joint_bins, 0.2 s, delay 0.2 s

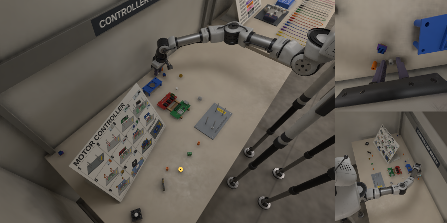R joints 11 84 -103 54 -95 68 -136, 916 187 17, 19 1 -98, -4 100 0, 28. Torso joints 685. Base. Camera 324 872 900, 33 -45 -83, -79 -62 2

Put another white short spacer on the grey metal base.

128 128 128 128 128 128 128 0 128 128 128 128
